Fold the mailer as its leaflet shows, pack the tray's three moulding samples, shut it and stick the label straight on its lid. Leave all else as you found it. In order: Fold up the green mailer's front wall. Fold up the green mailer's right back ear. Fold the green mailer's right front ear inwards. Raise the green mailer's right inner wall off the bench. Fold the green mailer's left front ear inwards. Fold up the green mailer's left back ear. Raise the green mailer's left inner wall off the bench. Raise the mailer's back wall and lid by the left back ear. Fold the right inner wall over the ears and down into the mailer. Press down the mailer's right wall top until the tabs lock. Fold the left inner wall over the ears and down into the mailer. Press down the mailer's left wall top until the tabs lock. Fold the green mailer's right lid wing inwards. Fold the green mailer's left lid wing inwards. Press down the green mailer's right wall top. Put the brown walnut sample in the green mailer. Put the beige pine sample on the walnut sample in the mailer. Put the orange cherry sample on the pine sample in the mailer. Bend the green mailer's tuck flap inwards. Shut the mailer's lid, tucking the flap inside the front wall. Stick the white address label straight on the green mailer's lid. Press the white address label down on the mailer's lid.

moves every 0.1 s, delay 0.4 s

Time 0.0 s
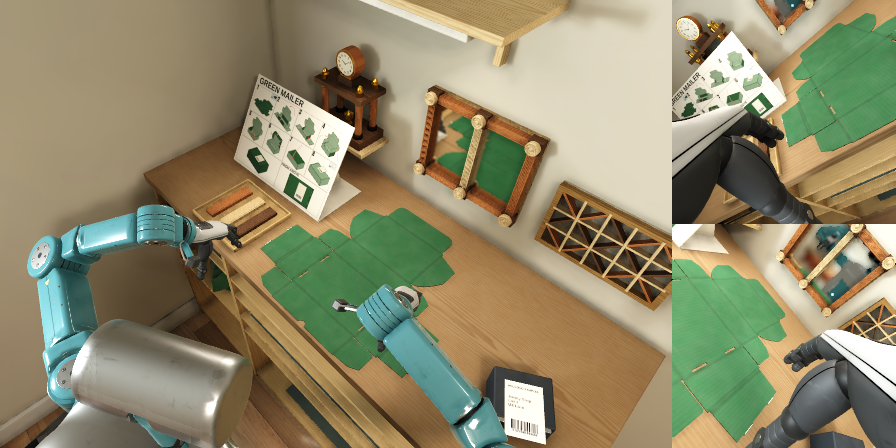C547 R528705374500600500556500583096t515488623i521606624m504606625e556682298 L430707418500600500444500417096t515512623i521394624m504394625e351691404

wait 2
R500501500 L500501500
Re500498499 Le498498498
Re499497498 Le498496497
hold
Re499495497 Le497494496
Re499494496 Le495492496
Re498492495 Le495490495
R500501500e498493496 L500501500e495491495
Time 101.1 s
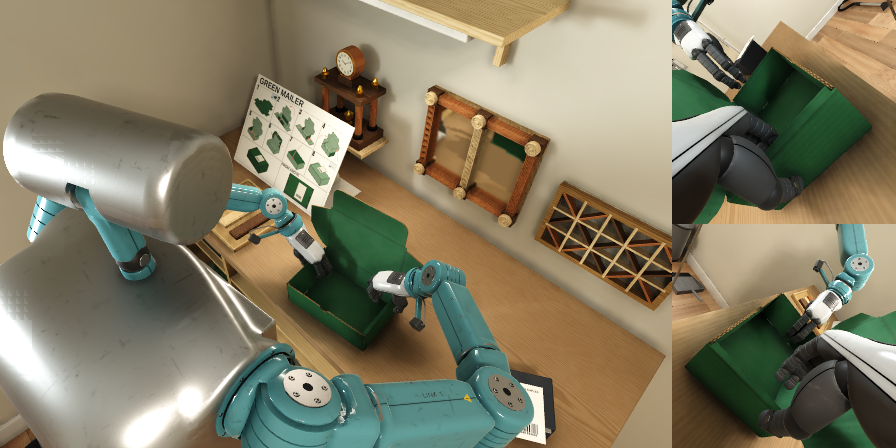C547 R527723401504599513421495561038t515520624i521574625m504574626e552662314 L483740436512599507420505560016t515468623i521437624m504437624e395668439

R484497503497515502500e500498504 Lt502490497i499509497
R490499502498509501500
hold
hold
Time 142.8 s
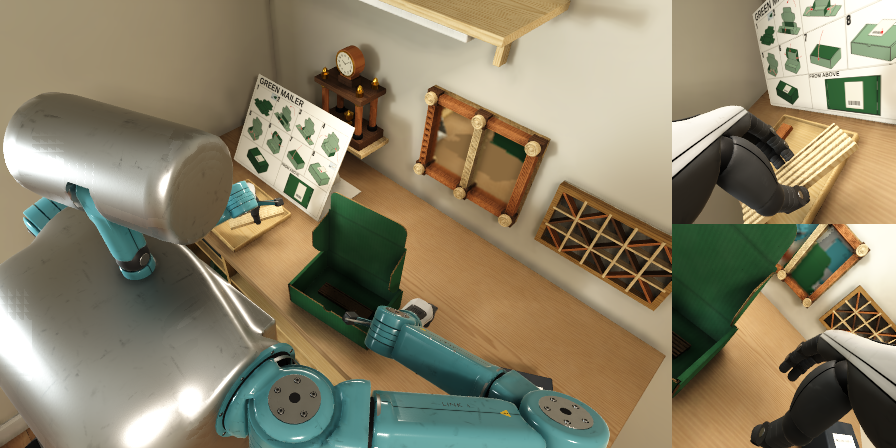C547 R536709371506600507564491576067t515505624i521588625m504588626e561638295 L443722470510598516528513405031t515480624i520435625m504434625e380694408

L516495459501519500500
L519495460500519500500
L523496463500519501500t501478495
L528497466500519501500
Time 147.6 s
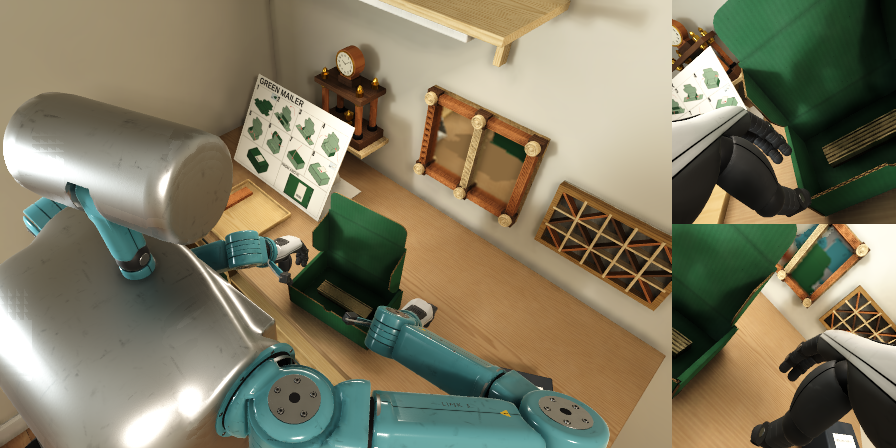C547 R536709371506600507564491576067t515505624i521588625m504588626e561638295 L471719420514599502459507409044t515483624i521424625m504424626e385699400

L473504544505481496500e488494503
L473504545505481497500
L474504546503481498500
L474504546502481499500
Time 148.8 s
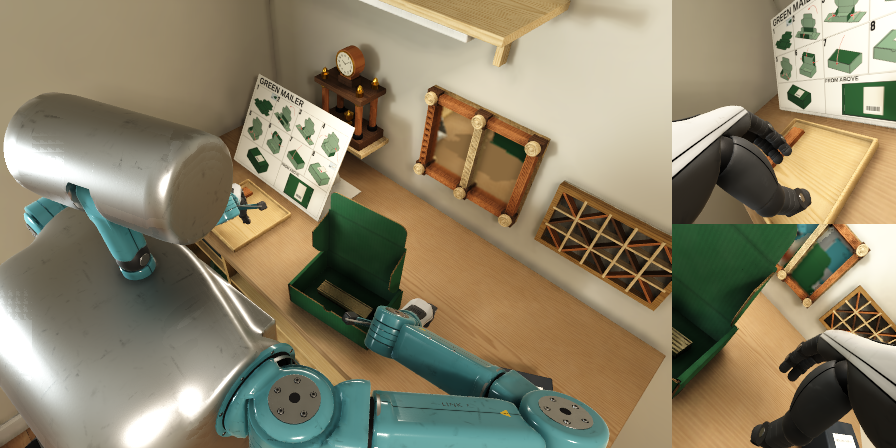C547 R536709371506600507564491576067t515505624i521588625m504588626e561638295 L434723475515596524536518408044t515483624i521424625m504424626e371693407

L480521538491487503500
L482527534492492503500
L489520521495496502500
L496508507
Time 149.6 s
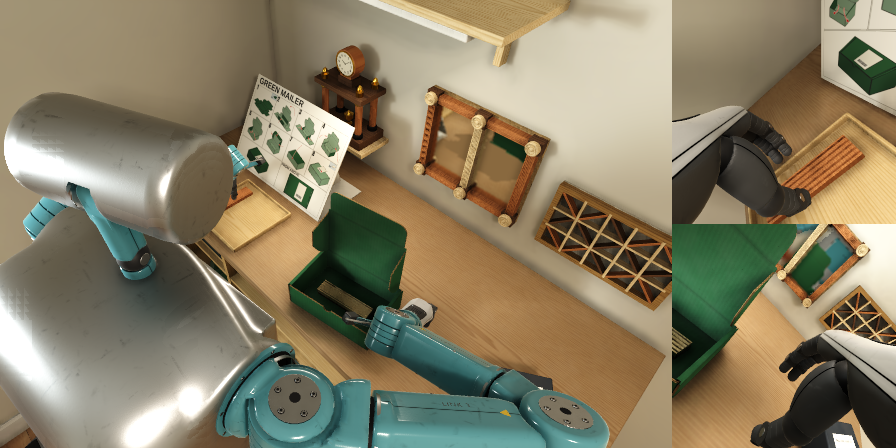C547 R536709371506600507564491576067t515505624i521588625m504588626e561638295 L416734507501600506569503428044t515483624i521424625m504424626e390684425

L503522499500499500500
L503524499
L501519500
L500511500
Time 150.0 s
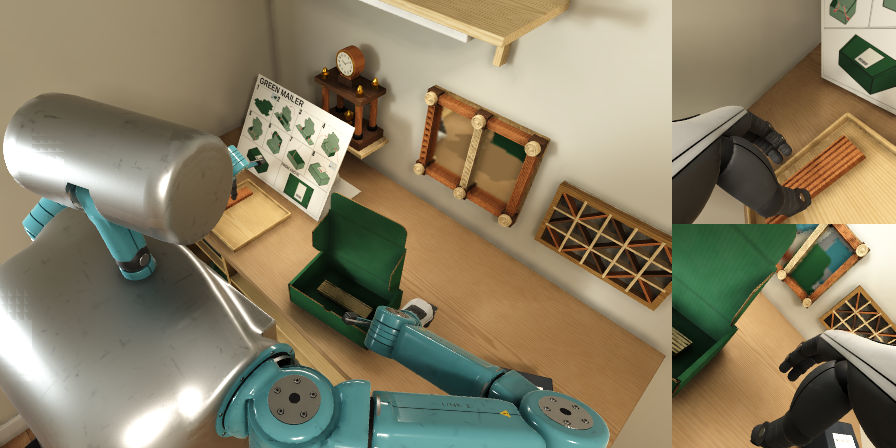C547 R536709371506600507564491576067t515505624i521588625m504588626e561638295 L416734507501600506569504428044t515483624i521424625m504424626e390685425

hold
hold
hold
Lt500495500i500505500m500506500
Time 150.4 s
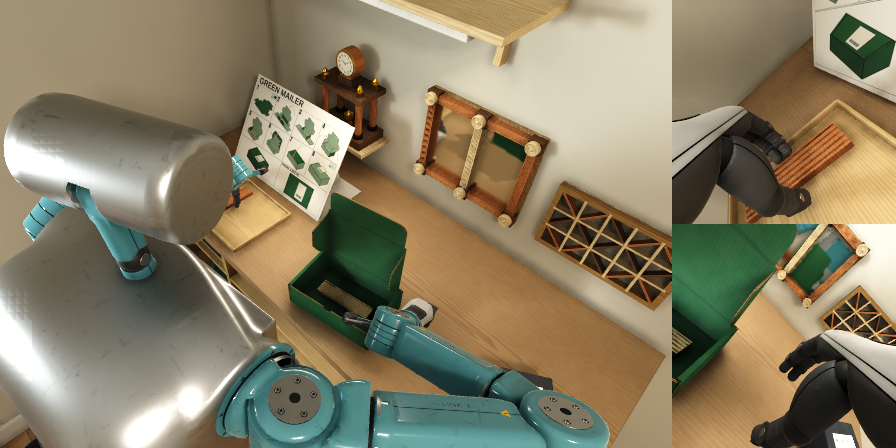C547 R536709371506600507564491576067t515505624i521588625m504588626e561638295 L416743507501600506570504428044t515483624i521424625m504424626e394685424

hold
Li500505500m500506500
Lt500495500i500505500m500506500
Lt500495500i500505500m500506500
Lt500499500i500505500m500501500
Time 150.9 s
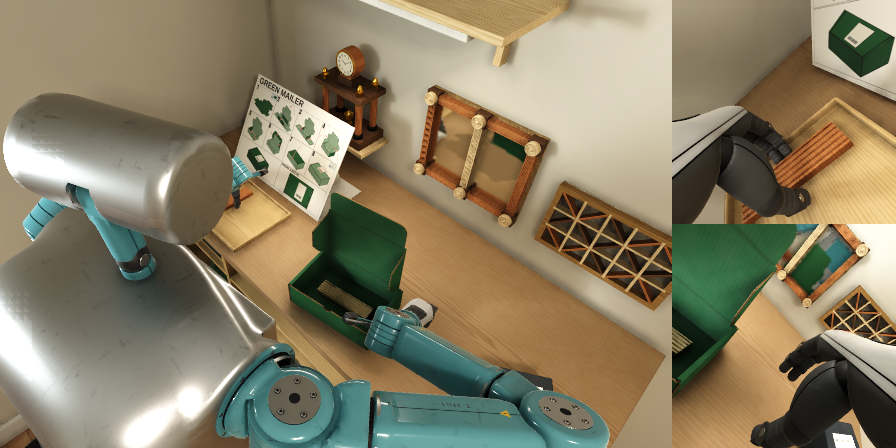C547 R536709371506600507564491576067t515505624i521588625m504588626e561638295 L417744507501600506569504428040t515482624i521426625m504426626e394685424

Lt501495499i500502499m500502499
Lt501487497i500506498m500504498
Lt502480495i500510497m500507497
Lt502478495i500512497
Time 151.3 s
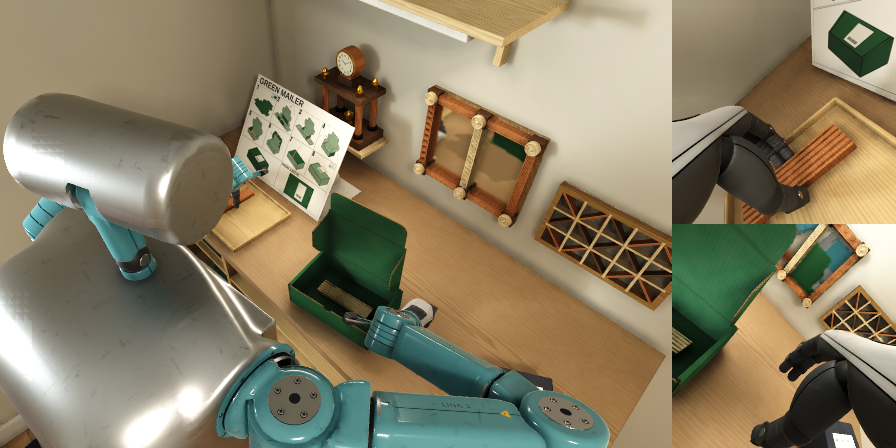C547 R536709371506600507564491576067t515505624i521588625m504588626e561638295 L417744507501600506569504428033t515480625i521432626m504432626e394685424

Lm500507498
hold
hold
L499490500
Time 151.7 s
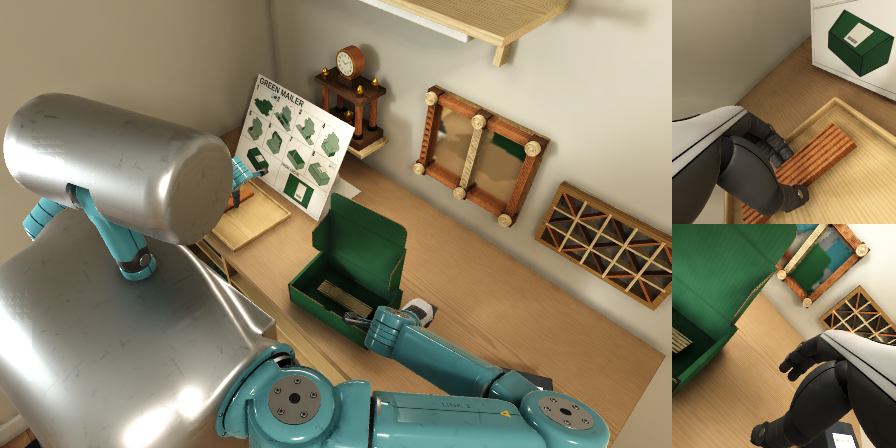C547 R536709371506600507564491576067t515505624i521588625m504588626e561638295 L417744507501600506569504428031t515478624i521433625m504433625e394685424

L501478498500501500500
L511468491502505499500
L522465482504510499500e484506492
L527468473505514500500e480508488
L526475467505517500500
L523483462504519499500
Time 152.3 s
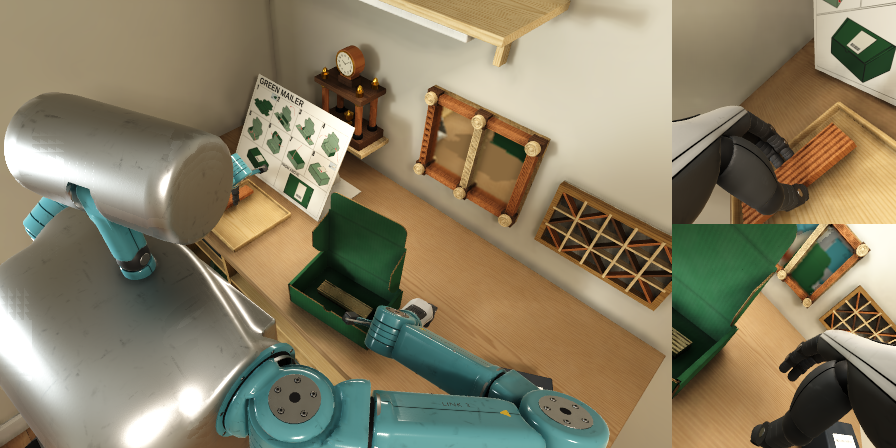C547 R536709371506600507564491576067t515505624i521588625m504588626e561638295 L417739507501600506569504428031t515478624i521432625m504432626e392685424

L522489458504520499500
L520492456504520500500
L520494455503520500500
L520496454503520500500e479502485
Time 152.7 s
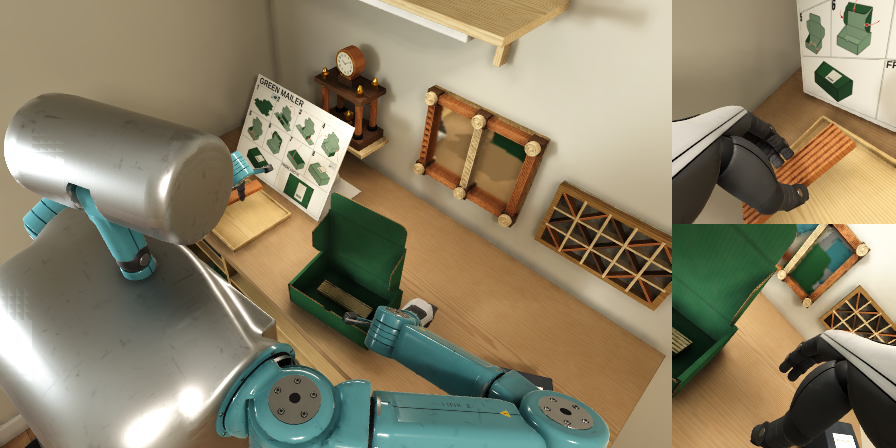C547 R536709371506600507564491576067t515505624i521588625m504588626e561638295 L427726497504599513555509417031t515478624i521432625m504432626e385689419

L519496454503519500500e480500487
L519495455502519500500e483500489
L520495455502520500500e487500490
L520495454501520500500e489500491
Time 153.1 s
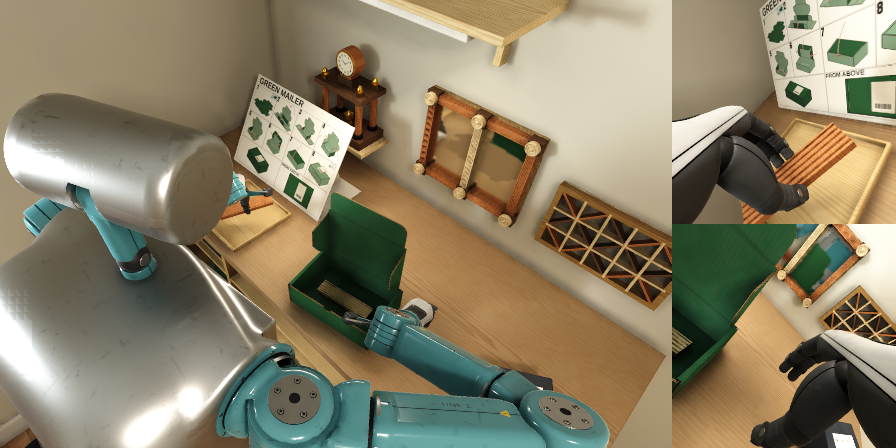C547 R536709371506600507564491576067t515505624i521588625m504588626e561638295 L436722479509598517528514405031t515478624i521432625m504432626e375692411

L520495454501520501500e492500493
L521495456501519501500t500480495m501508497e496500495
L523496457500519501500e500501497
L527497459499520501500
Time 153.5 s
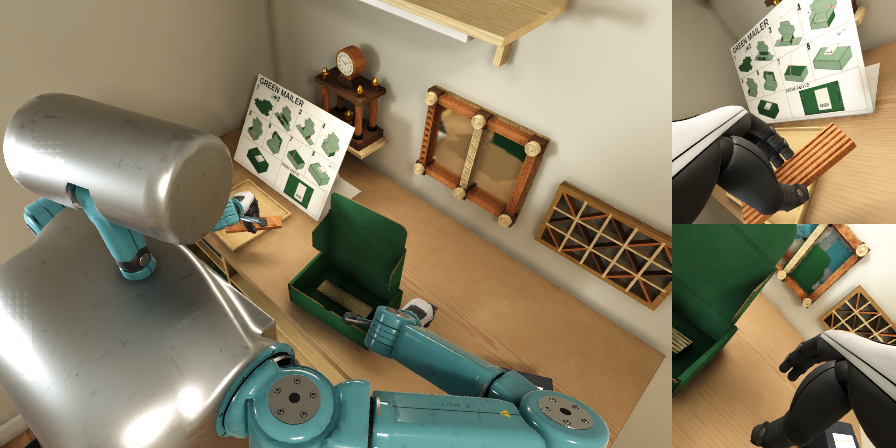C547 R536709371506600507564491576067t515505624i521588625m504588626e561638295 L444720459514597518500518402030t515478624i521432625m504432626e368692406

L532497462499520501500
L536498467499520501500
L540499470499519502500
L543500472498513502500e541510502
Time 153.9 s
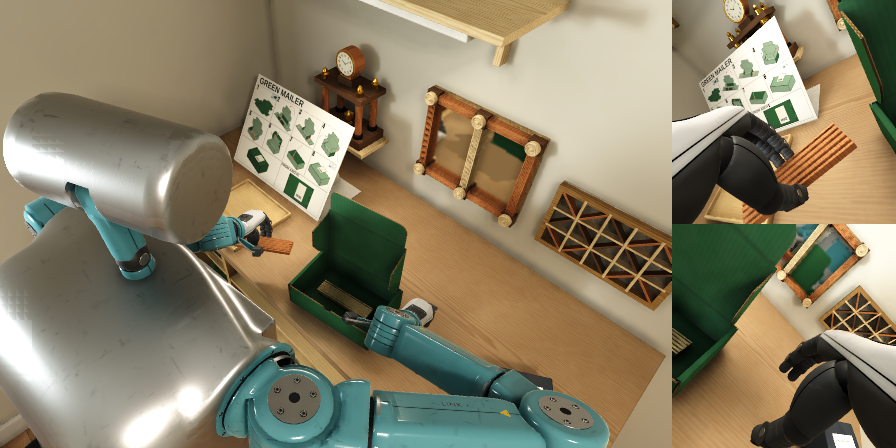C547 R536709371506600507564491576067t515505624i521588625m504588626e561638295 L453718440517597515473519406030t515478624i521433625m505432626e366692403

L547500473496506502500e551511496
L550502477496502503500e558509492
L553504483497500504500e559504491
L552511492497500504500t502480495
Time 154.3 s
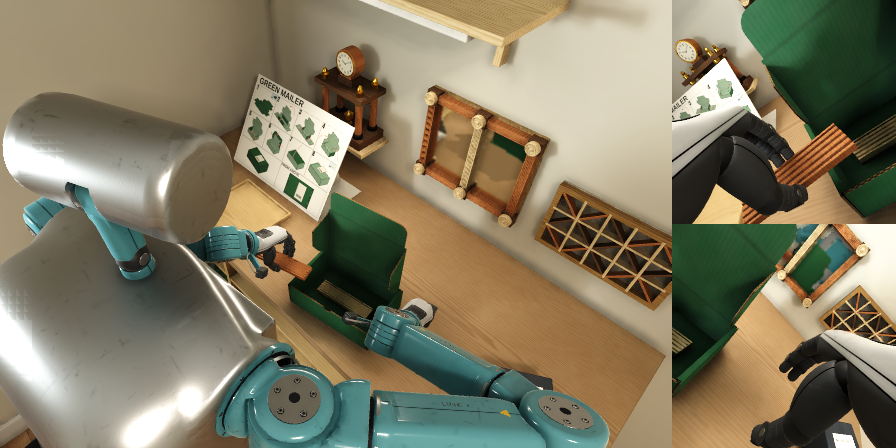C547 R536709371506600507564491576067t515505624i521588625m504588626e561638295 L468718425518598509446518417030t514478624i521433625m505432626e375695404

L548519499497500504500
L535534503498500504500
L520544504498500504500
L507540504
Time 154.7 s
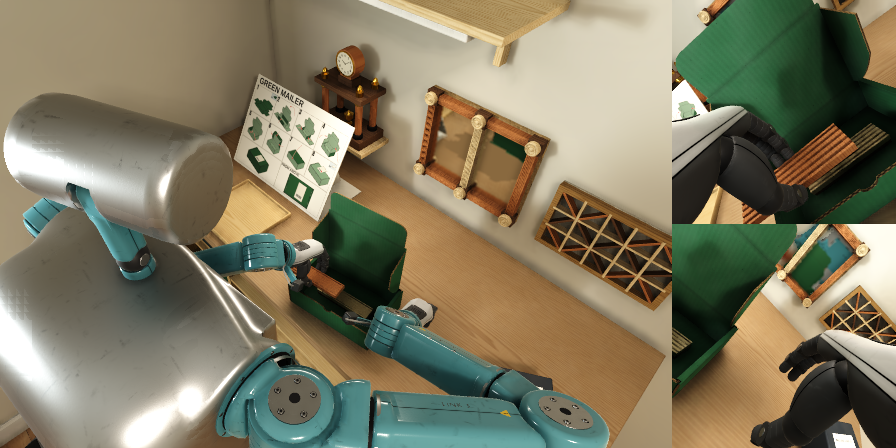C547 R536709371506600507564491576067t515505624i521588625m504588626e561638295 L488719415514599504441511420030t514478624i521433625m505432626e398699401

L501528502
L499514501
L499505500500500500500
hold
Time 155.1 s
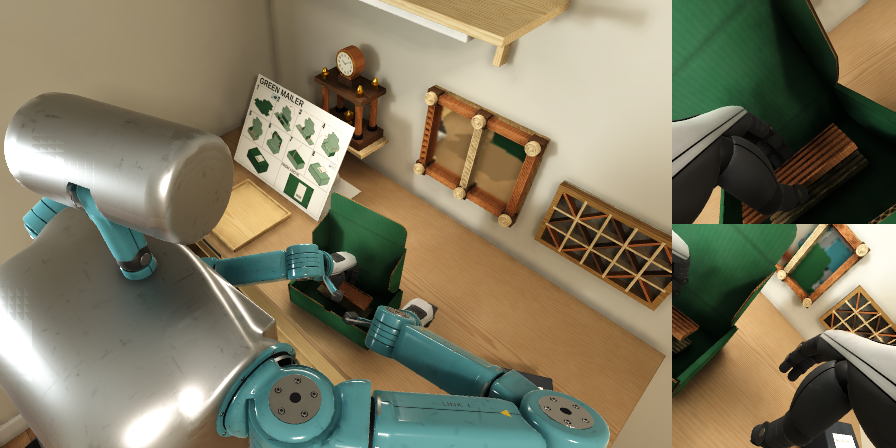C547 R536709371506600507564491576067t515505624i521588625m504588626e561638295 L504731415507600500441504420030t515478624i521433625m505432626e413697398

hold
hold
hold
Lt503480495
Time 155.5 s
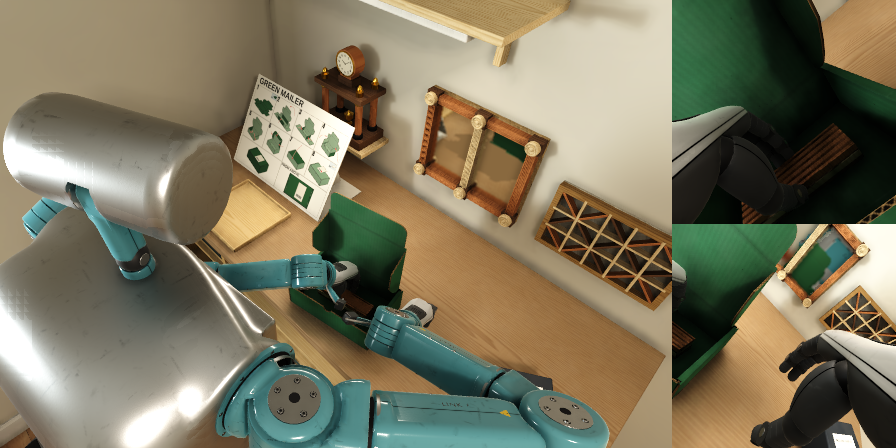C547 R536709371506600507564491576067t515505624i521588625m504588626e561638295 L504739416506600500441504420030t515478624i521433625m505432626e413698397

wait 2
Re499505497
Re498514490
Re496520488
Re495522487
Re493523488
Re493522488
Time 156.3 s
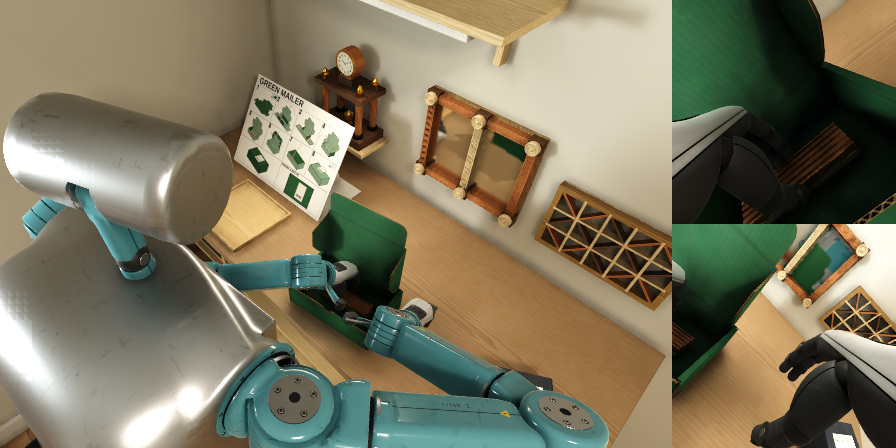C547 R536709371506600507564491576067t515505624i521588625m504588626e561639294 L504739416506600500441503420030t515478624i521433625m505432625e413698397

Re492522490
Re491522490
Re490522491
Re489522492
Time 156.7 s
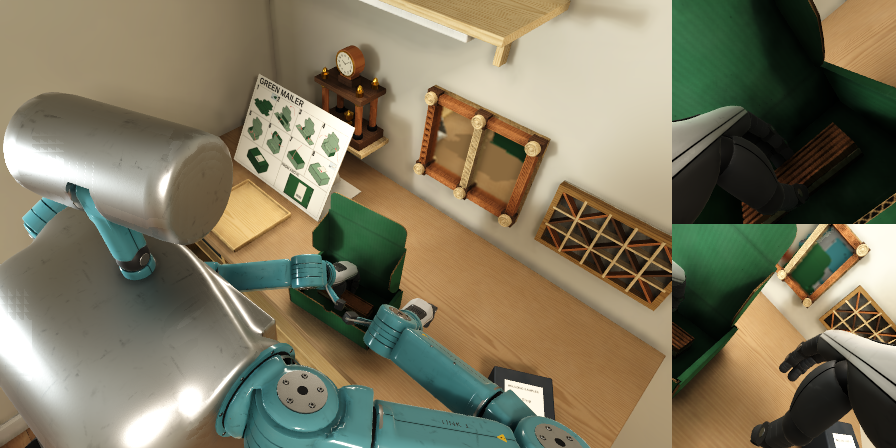C547 R536709371506600507564491576067t515505624i521588625m504588626e558648290 L504739416506600500441503420030t515478624i521433625m505432625e413698397

Re488523492
Re486524493
Re485524493
Re483525494
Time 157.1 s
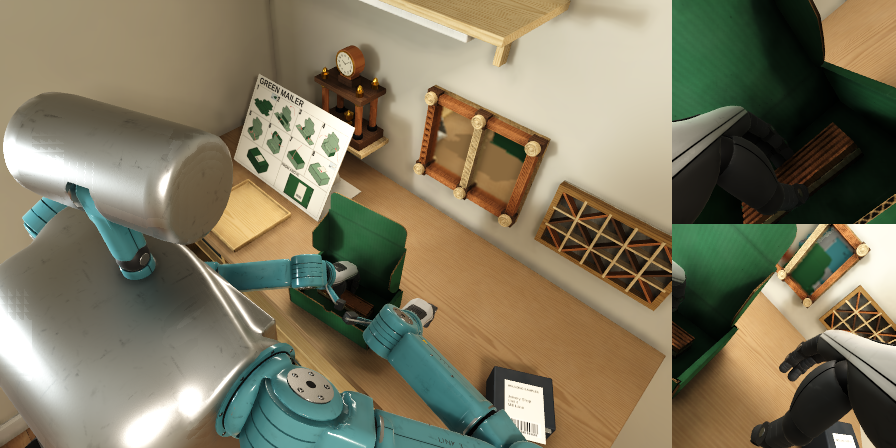C547 R536709371506600507564491576067t515505624i521588625m504588626e555657285 L504739416506600500441503420030t515478624i521433625m505432625e413698397

R500500500500500500500e485520496
Re492510498
hold
hold
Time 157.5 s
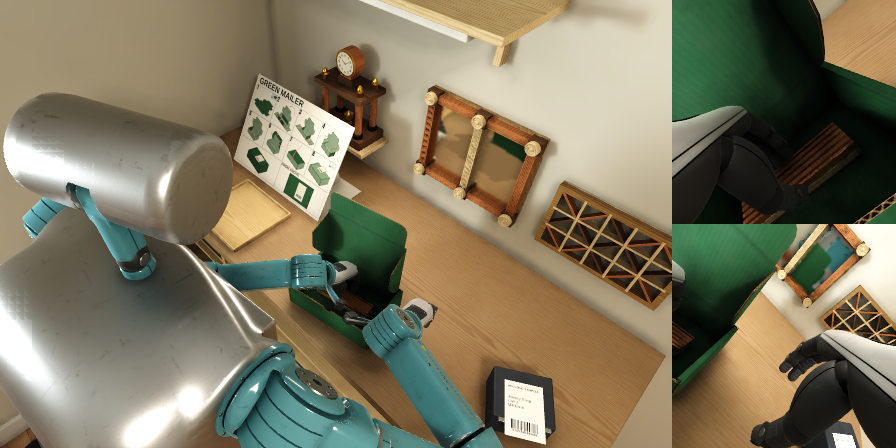C547 R536709371506600507564491576067t515505624i521588625m504588626e549667282 L504739416506600500441503420030t515478624i521433625m505433625e413698397

Rt500501500i500498500m500499500 Lt502482496i499511497m499507498
Rt500507500i500492500m500493500 Lt501492499i500505499m500503499
Rt500512500i500487500m500488500 Lt500501500i500499500m501500500
Rt500512500i500487500m500488500 Lt500501500m501499500
Rt500511500i500488500m500487500 Lt500501500i500498500m500498500
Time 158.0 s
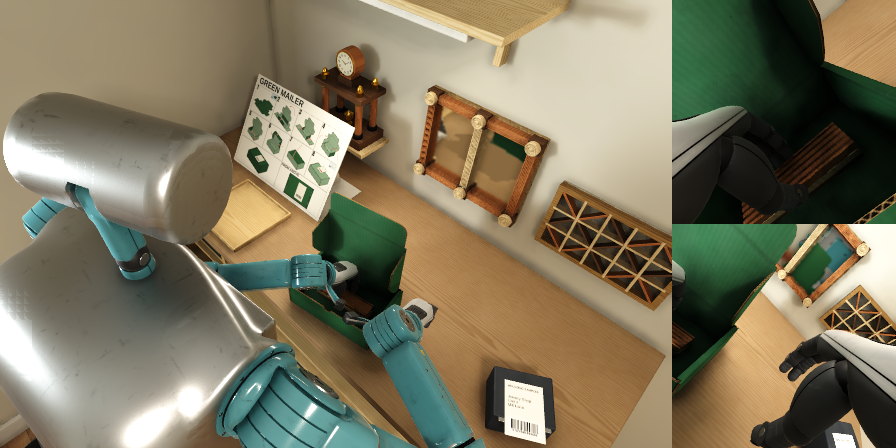C547 R536709371506600507564491576067t515505624i521588625m504588626e545672281 L504739416506600500441503420030t516478624i521433625m505433625e413698397

Rt500510500i500496500m500494500 Lt500502500i500498500m500498500
Rt500502500i500496500m500495499 Lt500503500i500496500m500496500
Rt500503500 Lt500505500i500494500m500493500
Lt500502500m499494500
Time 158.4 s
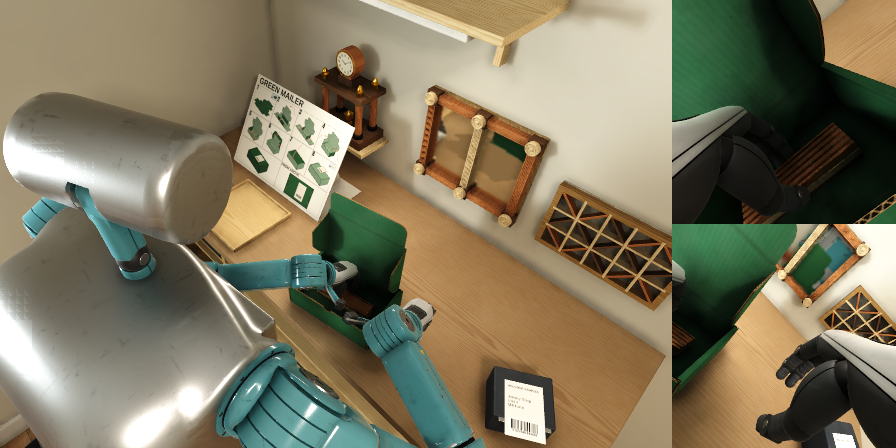C547 R536709371506600507564491576043t515517624i521575625m504575626e545672281 L504739416506600500441503420034t515480624i521431625m505431626e413698397

Rt500500499i500501500m500500501 Li500497500
R500500501t500502499i500499500m500500501 Lt500499500
R499488510502500499500t500507498i500496499m500498499
R499472524504499497500t501512498i500492498m500496498
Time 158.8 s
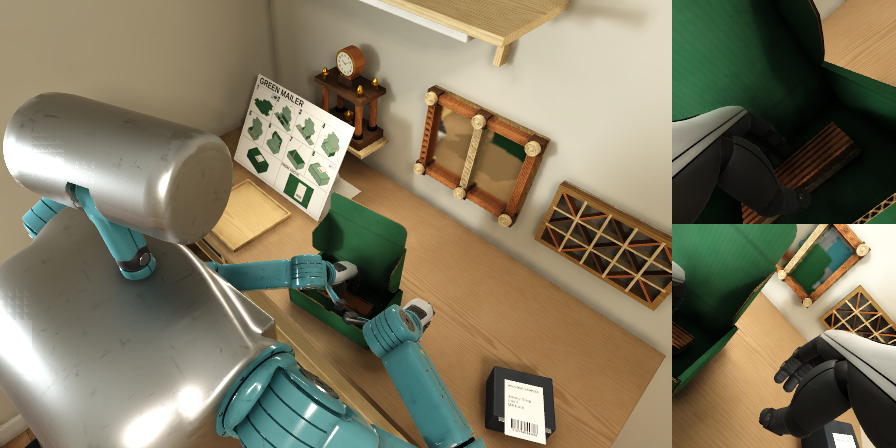C547 R536709371506600507564491576031t515523624i521569625m504569625e545672281 L504739416506600500441503420043t515484625i521426625m505425626e413698397

R498462533505499496500t500500501i500501501m500501500 L500487500500502499500
R498460535505499496500t500495502i500504501m500502501 L500468499501505499500e499496512
R498459534505499496500i500504501 L500461499502511498500
R498460534505498496500 L500466498502516497500
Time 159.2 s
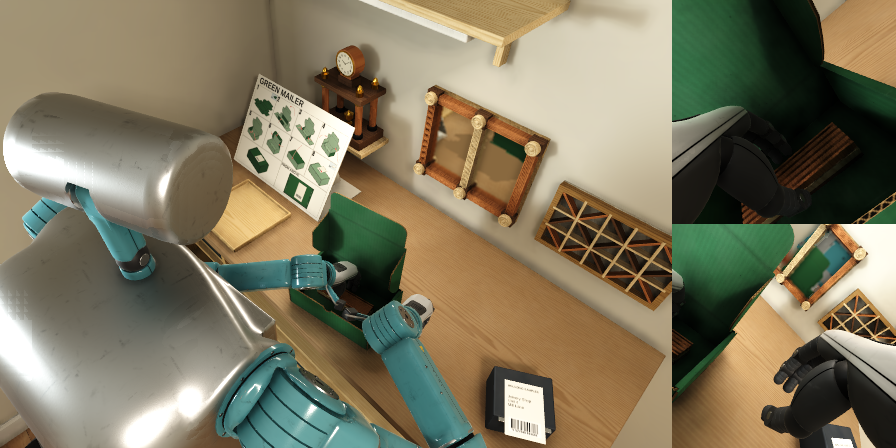C547 R536706374507599509564489576025t515527623i521567625m504568625e545672283 L504739416506600500441504420045t515483625i521424625m504423626e413698397

R497460535505498496500t500499500 L495475500502519497500
R496461536506499495500 L488481502503520497500
R492465538506499495500e497487543 L481488504503520497500
R487471540506499496500 L477494505503519496500
